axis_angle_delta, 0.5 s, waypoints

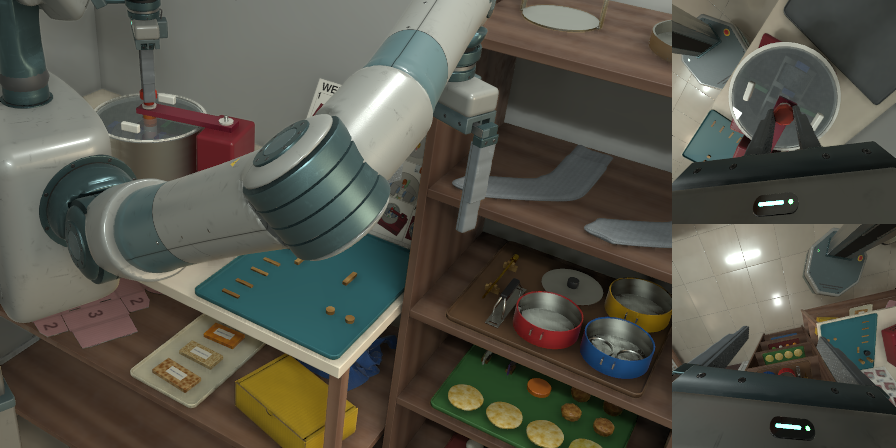R 400 -450 496, 0 0 -100, 0 100 0, 128. L 429 426 295, 0 0 -100, 35 94 0, 33. Base. Camera -260 -1080 1012, 54 66 -53, 80 -60 7

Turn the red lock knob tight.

right position: 0.0 0.0 0.0
left position: 0.0 -0.1 0.0; rotation: -0.16 0.99 0.00 0.1; gripper: 4.7
base: 0.0 0.0 0.0
